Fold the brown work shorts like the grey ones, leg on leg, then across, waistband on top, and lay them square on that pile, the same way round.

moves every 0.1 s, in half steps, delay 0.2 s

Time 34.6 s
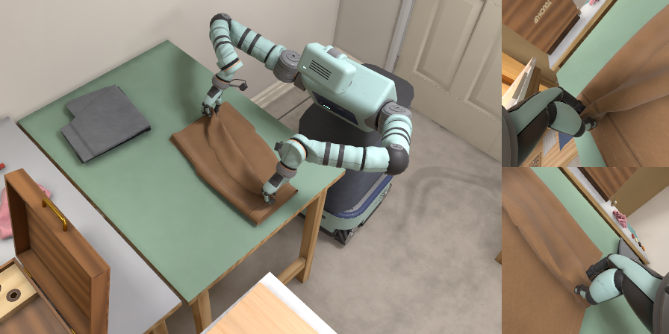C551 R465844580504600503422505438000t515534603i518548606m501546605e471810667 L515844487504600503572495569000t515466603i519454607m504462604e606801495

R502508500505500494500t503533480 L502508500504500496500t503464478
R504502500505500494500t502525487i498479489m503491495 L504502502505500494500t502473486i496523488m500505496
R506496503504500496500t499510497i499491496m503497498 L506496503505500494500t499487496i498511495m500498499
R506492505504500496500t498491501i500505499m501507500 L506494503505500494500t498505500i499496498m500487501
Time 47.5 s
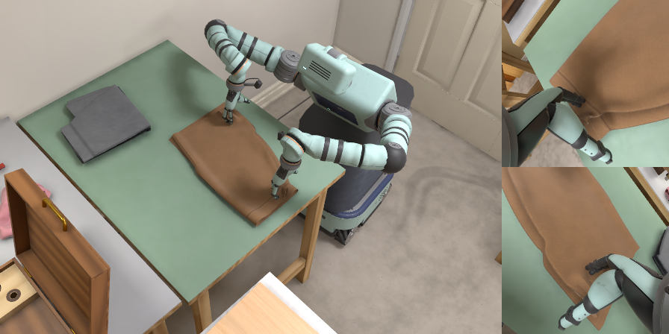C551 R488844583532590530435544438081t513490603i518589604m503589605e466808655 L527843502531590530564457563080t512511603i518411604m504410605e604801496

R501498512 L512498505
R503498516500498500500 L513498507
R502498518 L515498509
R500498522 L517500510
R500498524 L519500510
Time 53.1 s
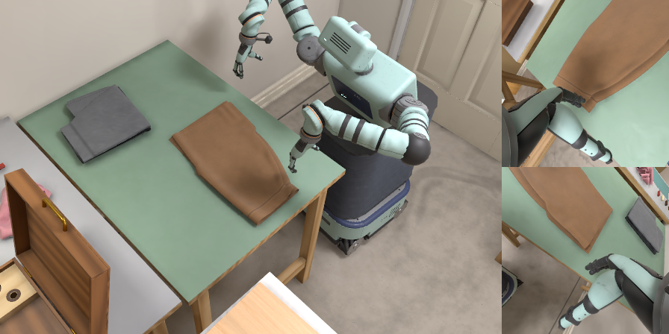C551 R502826627537590522422544454081t513490603i518589604m503590605e538776696 L540825513538590522578456545080t512511603i518411604m504411605e608780480

B503557423
B503558423
B503556425
B503553428
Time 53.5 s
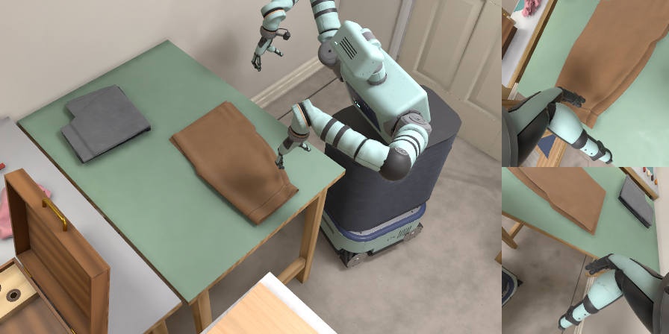C551 R521826634542590513414544474081t513490603i518589604m503590605e573776693 L532825514542590512586456526080t512511603i518411604m504411605e590780467

B502549434
B502545440
B501540447
B501533456
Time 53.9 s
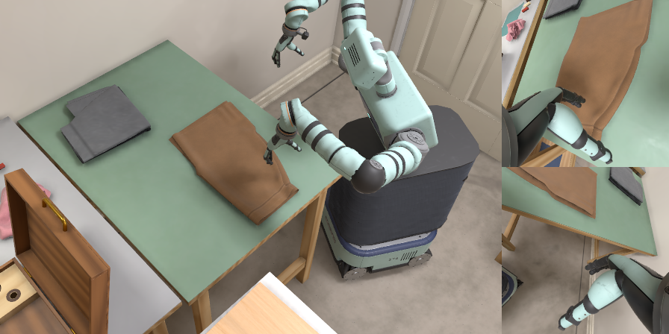C551 R539826637543590504410544493081t513490603i518589604m503590605e601776684 L524825517544590503590456507080t512511603i518411604m504411605e572780459

B500525466
B500518476
B500510487
hold
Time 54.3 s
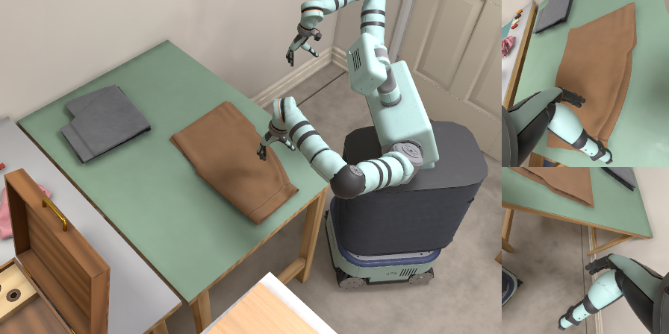C551 R551826636543590498410544505081t513490603i518589604m503590605e616776677 L520825520544590497590456495080t512511603i518411604m504411605e562780456

hold
B500500500
hold
hold
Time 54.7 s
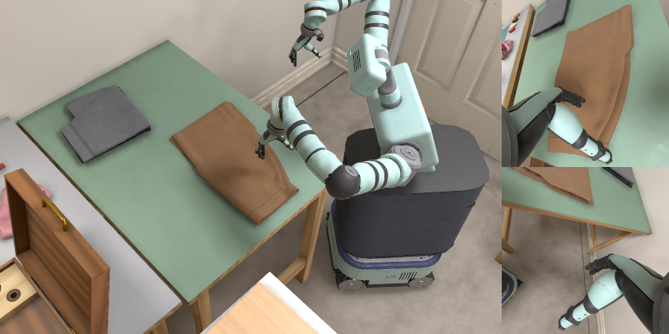C551 R551826637544590498410544505081t513490603i518589604m503590605e617776676 L520825521543590497590456494080t512511603i518411604m504411605e561780456

hold
hold
hold
hold
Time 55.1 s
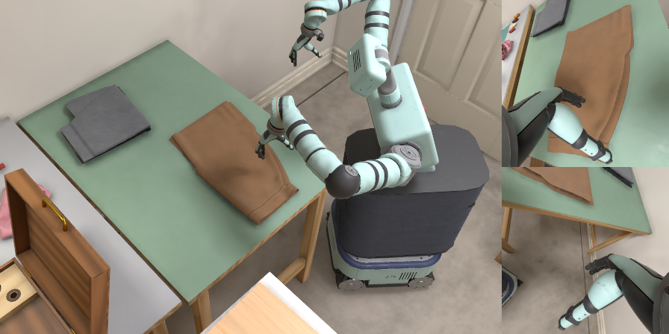C551 R552826636544590498410544505081t513490603i518589604m503590605e617776676 L520825520543590497590456494080t512511603i518411604m504411605e561780456

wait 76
L501498490500504502500t500498501i500502501m500502500
L498496482499506506500t500497501i500503501m500503500
L496496476501508508500
L495498471501512508500t500497501i500502500m500503500
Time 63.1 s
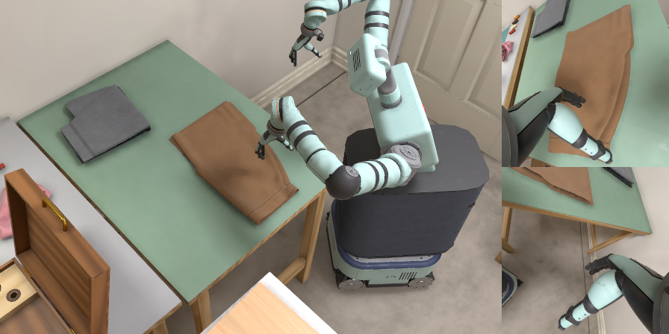C551 R552826636544590498410544505081t513490603i518589604m503590605e617776676 L519825518541591495591459491080t512509604i518413605m504413605e562780454

L493498467501514510500i500502500
L493498463501514512500t500497500i500502500m500503500
L494498459501516512500t500493501i500503501
L492498457503518512500t500498500i500502500m500503500
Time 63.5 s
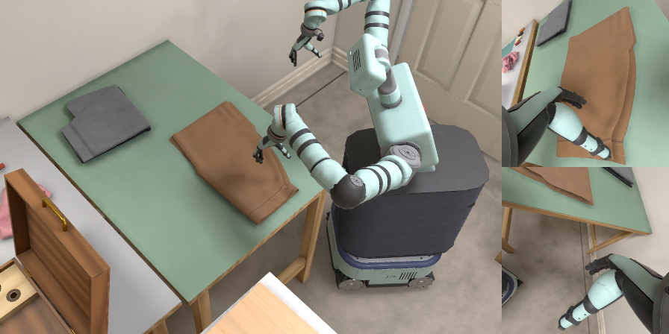C551 R552826636544590498410544505081t513490603i518589604m503590605e617776676 L517825511534594493592465483078t512506604i518416605m504415605e565784448

L490500457505518514500t500495501i500505501m500503501
L492500455505520516500t501486501i500510501m500506500
L492500453505522514500t500499500i499500500m500501500
L490502453505522514500t500491500i500505500m500504500
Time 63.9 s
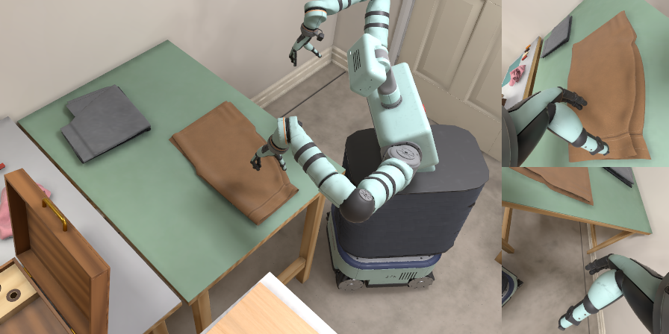C551 R552826636544590498410544505081t513490603i518589604m503590605e617776676 L515826502522597492592476468065t513499606i518422606m504420605e572788440

L490504455507522515500t500505499i500497499m499500500
L492504457509522513500t500498500i500501500m500503500
L494504459511522513500t501485499i500509500m500508499
L494508459511522513500t500501499i500501499m500502500
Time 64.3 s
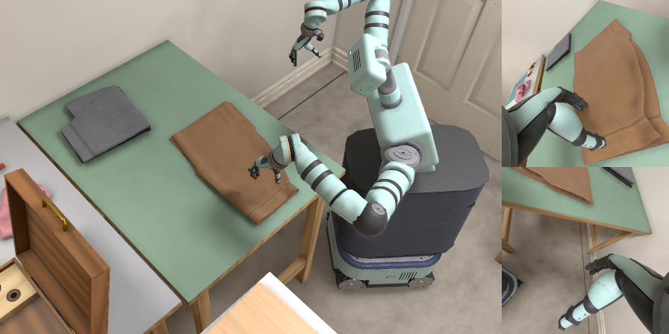C551 R552826636544590498410544505081t513490603i518589604m503590605e617776676 L512827492511599494587488452061t513496605i518422606m503422605e580793433

L494514461509522513500t500495499i500503500m500503500
L493518465509520513500t499508499i500497499m500498500
L495520469507518511500m500499500
L495520471507518511500t500505500m500499500
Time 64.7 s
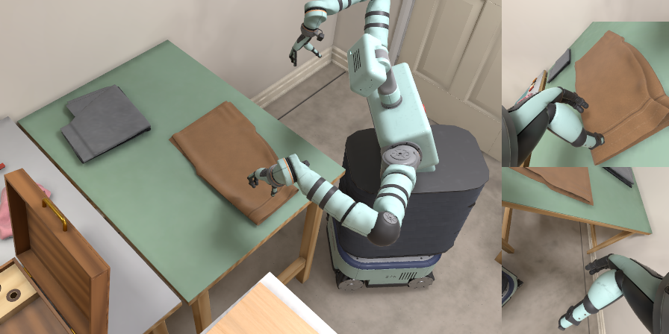C551 R552826636543590498410544505081t513490603i518589604m503590605e617776676 L509830484500600501578501438052t513491605i518427606m504426605e588796429

L496518476507518509500
L498516480505516507500i500501500m500501500
L497514484505512507500t500499500
L499510486503508506500
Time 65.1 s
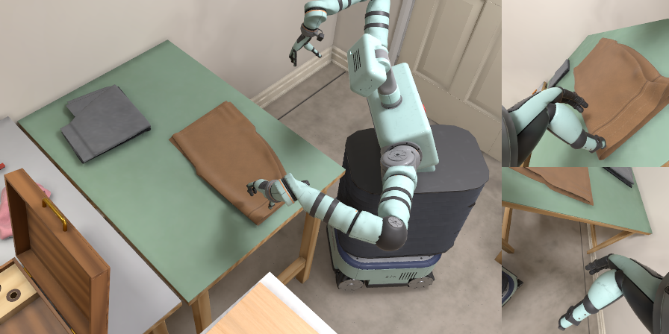C551 R552826636543590498410544505081t513490603i518589604m503590605e617776676 L508835478494600507569509428058t513496605i518426605m504425605e592798427

L501504492
L502498498500502500500
hold
hold
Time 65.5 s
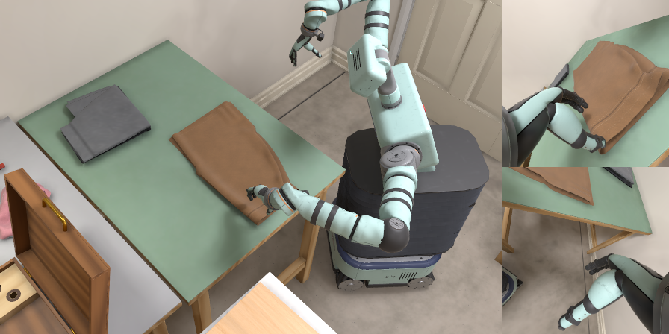C551 R552826636543590498410544505081t513490603i518589604m503590605e617776676 L507837476492599509566512426056t513495605i518426605m504426605e593799427

hold
hold
L502498502
hold
L502496502
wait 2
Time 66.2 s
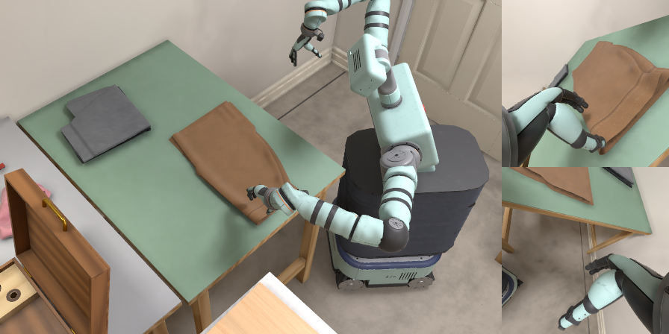C551 R552826636544590498410544505081t513490603i518589604m503590605e617776676 L507837477492599509566512426056t513495605i518426605m504426605e592799427

hold
L502498502
L497498506 B499502501
L493496511 B497504502
L491496515502502500500 B496505503
L488496521 B495507504
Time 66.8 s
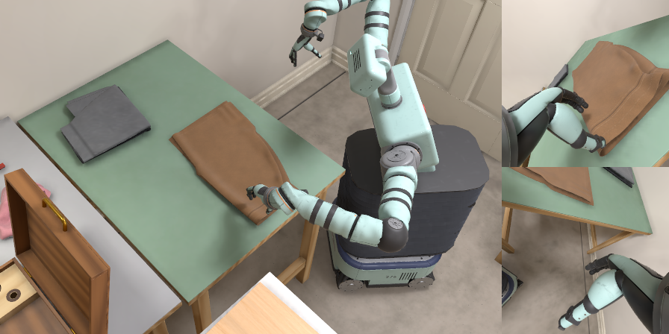C551 R552826635544590498410544505081t513490603i518589604m503590605e617776675 L507837477492599508566511426056t513495605i518426605m504426605e592799426

L484496525500502500500 B493508505
L479498528 B492509506
L479498532500502502500 B492511506
L477496534500504502500e459502514 B491512507
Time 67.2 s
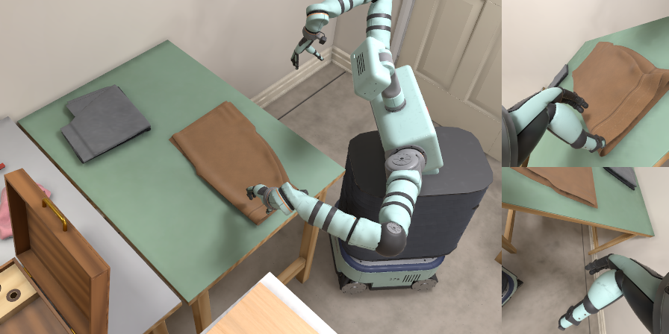C551 R554826630544590499410544503081t513490603i518589604m503590605e619776672 L507837477492599509566512426056t513495605i518426605m504426605e591801424

L475496534 B491512507
L477496536500502500500 B491511507
L476498538500502500500 B490512507
L477498536 B490512507
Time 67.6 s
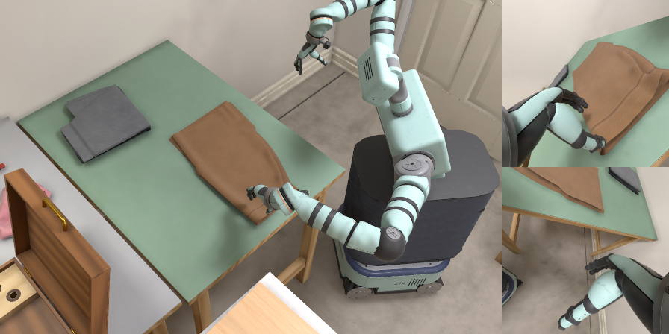C551 R557826623544590500410544502081t513490603i518589604m503590605e620776666 L507837477493599509566512426056t513495605i518426605m504426605e589801421

L479496532500502502500 B491511507
L479496528 B492510506
L481498528500502500500 B493509506
L484498525 B494507505
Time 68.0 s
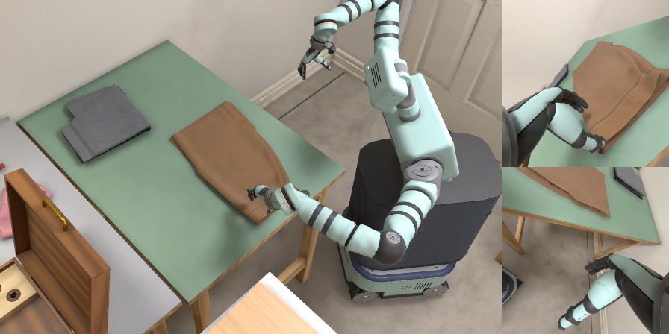C551 R560826616544590500410544500081t513490603i518589604m503590605e622776661 L508837476492599509566512426056t513495605i518426605m504426605e589802419

L488496519500502500500 B495506504
L493496515 B497505502
L497496510 B498503501
L498498504
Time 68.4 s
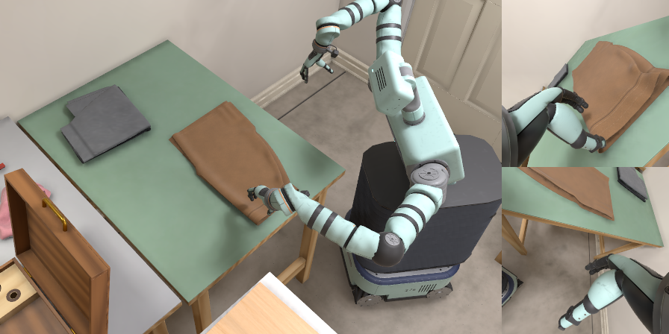C551 R561826613543590501410544499081t513490603i518589604m503590605e624776658 L508837476493599509566511426056t513495605i518426605m504426605e589803419

hold
hold
hold
hold
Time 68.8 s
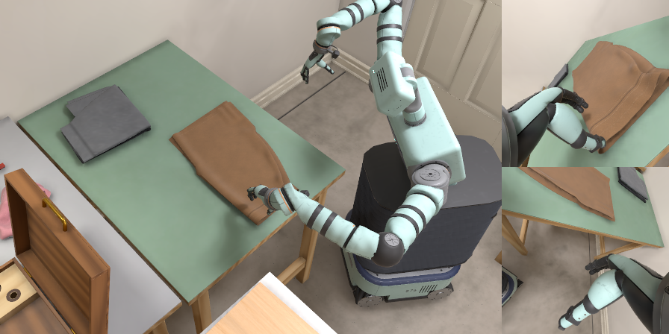C551 R561826613544590501410544499081t513490603i518589604m503590605e624776657 L508837476493599509566511426056t513495605i518426605m504426605e589803419

hold
R500498500
R492498497496502502500e479514510
R482500494490506501500e466526517
R471502489488508501500e452536522
R459504484486508501500e438546522
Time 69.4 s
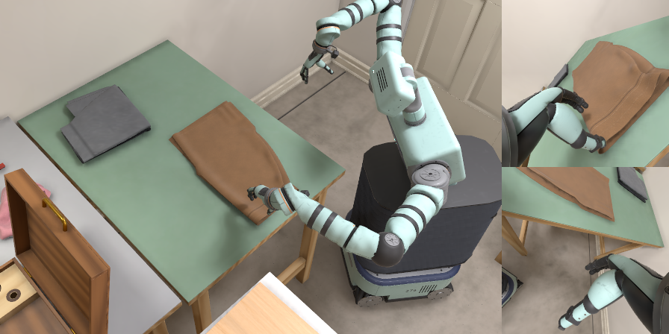C551 R560826612543590498410543499081t513490603i518589604m503590605e621778659 L508837476493599509566511426056t513495605i518426605m504426605e589803419

R450508473482510500500e422556521
R441510460482512498500e406560513
R437512446482512496500e392560498
R432514429484510495500e377558481
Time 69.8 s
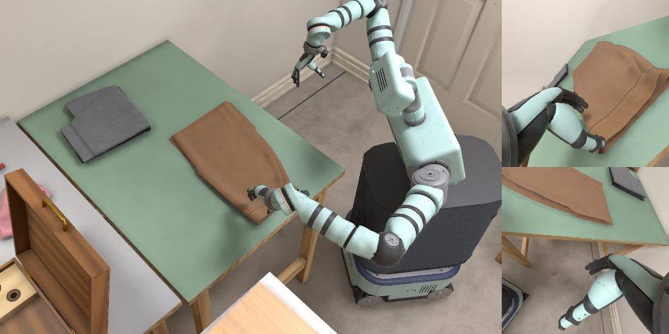C551 R549828607543589484410543500081t513490603i518589604m503590605e605789663 L508837476493599509566511426056t513495605i518426605m504426605e589803419

R430512409490510495500e365550457
R434510387496508496500e361540435
R442508370502508496500e367524413
R453504355508508499500e376504388
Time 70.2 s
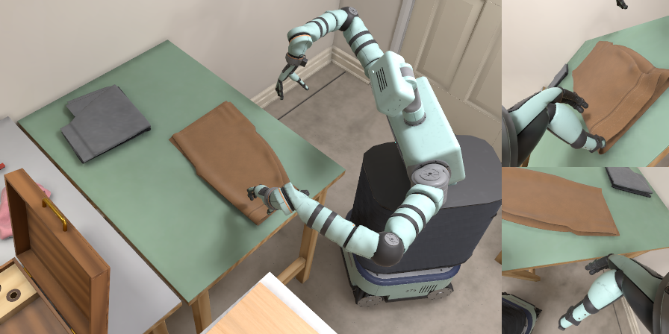C551 R534831589546584472413548503081t513490603i518589604m503590605e577800655 L508837476493599508566511426056t513495605i518426605m504426605e589803419

R466502346516510505500e390488367
R480496344519510512500e413472357
R496494347522510518500
R507490356524510524500
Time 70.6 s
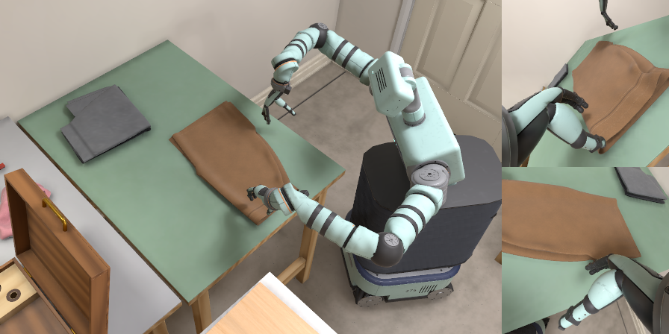C551 R523833553543588478413547515081t513490603i518589604m503590605e554797628 L508837476493599509566511426056t513495605i518426605m504426605e589803418

R514488371521510530500
R519488385519510534500
R523488402517508536500
R524488418515508536500
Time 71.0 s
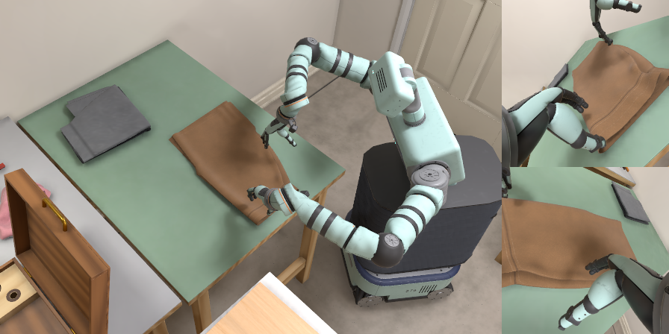C551 R524832524523597492407525528081t513490603i518589604m503589605e548787595 L508837476493599509566511426056t513495605i518426605m504426605e589803418

R520488434509506531500
R517490451506504525500
R513492469504502518500
R509494485501502512500
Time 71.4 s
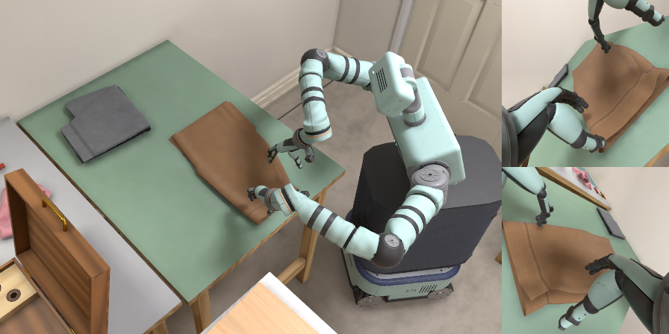C551 R528830509501600501406500534081t513490603i518589604m503589605e554781576 L508837476493599509566512426056t513495605i518426605m504426605e589803419

hold
hold
hold
hold
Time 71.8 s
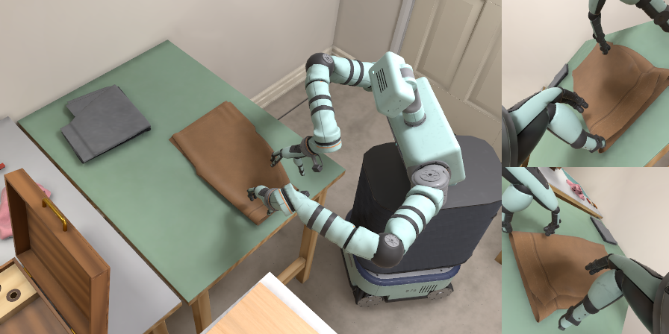C551 R529830506495600502406495534081t513490603i518589604m503589605e555780573 L508837476493599509566512426056t513495605i518426605m504426605e589803419

hold
R502496504
hold
R502498504
hold
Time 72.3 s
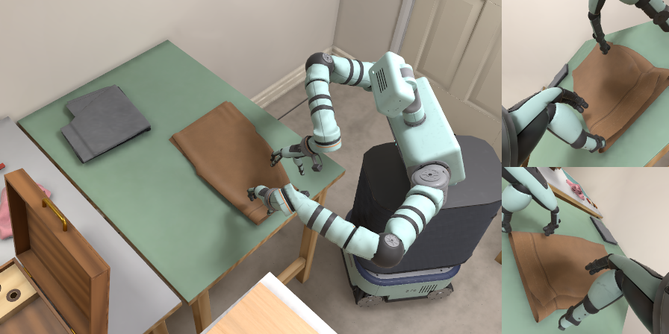C551 R528829507495600501406495534081t513490603i518589604m503589605e555780573 L508837476493599509566512426056t513495605i518426605m504426605e589803418

hold
R504500496t500504501i500498501m500497500 L502498502
R505504492t500508502m500499500 L502502502
R505506488502500502500t500521503i499489503m500494501 L502504502498500500500
R507508487t500506500i500496500m500496500 L500506504
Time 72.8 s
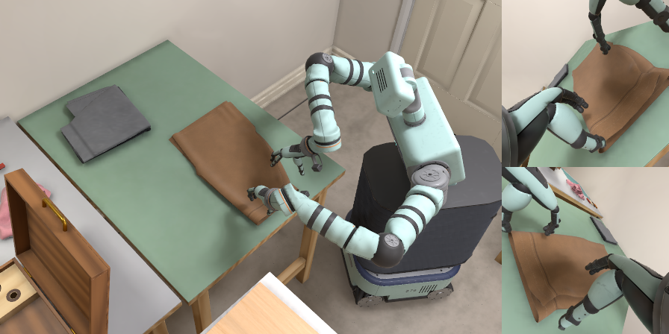C551 R529830506495600501406495534081t513492604i518588605m503588605e555780572 L508837476493599509566512426056t513495605i518426605m504426605e589803418

R507512485t500500499i500498500m500496500 L500508504
R507514485500500502500t500497498i500499498m500497499 L502510504
R507516485t500500499i500497498m500496499 L502510504498502498500
R505518486500500502500t500504500i500495499m500495500 L502510502
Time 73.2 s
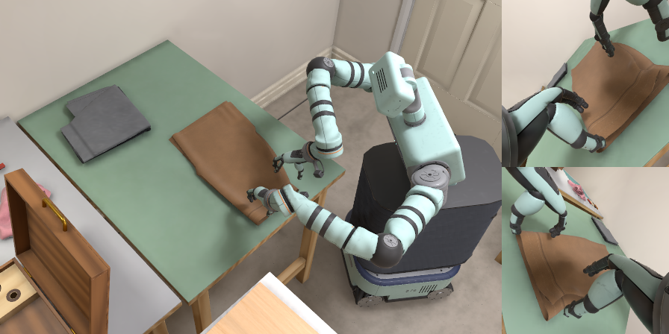C551 R530833503494600503406494534068t513501605i517580607m503583606e556782567 L508840476493599508566511426056t513495605i518426605m504426605e588804419

R503522488t500504500i500498499m500495500 L500512502498500500500
R503522490500500502500i500497500m500495500e502512482 L500512504
R501524492t500505500m500498500e504508482 L502512504
R501524494500500502500t500514499i500491500m500495500 L504512502
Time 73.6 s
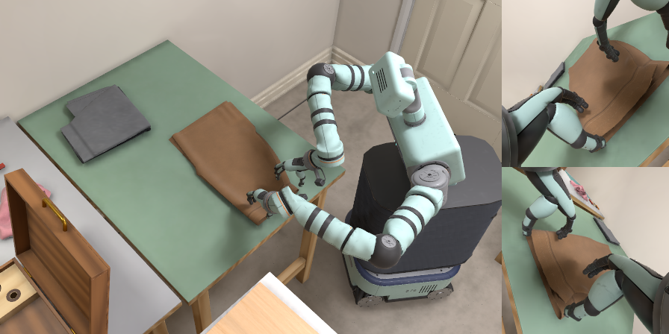C551 R530838499493600503406493534060t513504604i517576605m503578605e556784564 L507843476494600507566509425056t513495605i518426605m504426605e588805419

R500524496t500499500i500499500m500498500 L502514500
R500522498t500496500 L502510500
R500520500 L502508502498500500500
R502518502 L502508502
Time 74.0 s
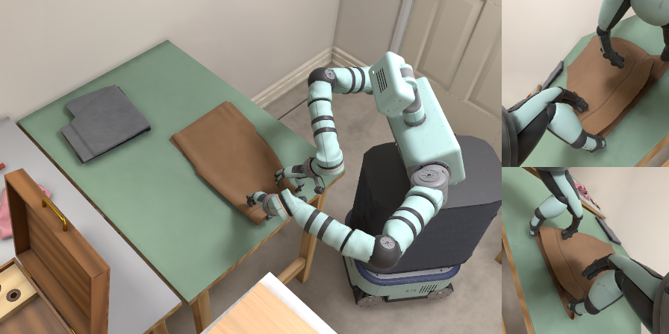C551 R530844497492600503406491534050t513510604i517571605m503574605e556787561 L507847476494600507566509425056t513495605i518426605m504426605e588807419

R502514502 L502506502
R502510502 L502504502
hold
hold
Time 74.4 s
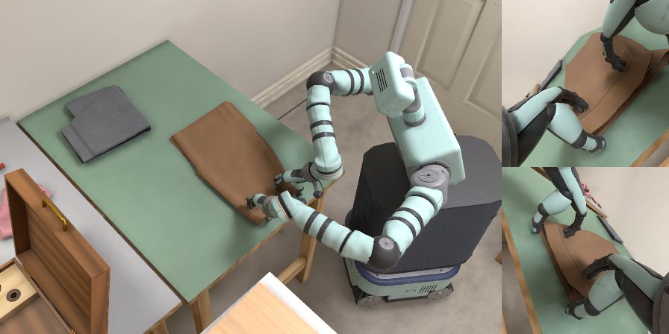C551 R530849497492600503406491534056t513505604i517573605m503574605e556789561 L507849476494600506566509425056t513495605i518426605m504426605e587807419

hold
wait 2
R502498502 L502498502
R502500502 L502500502
L502502502
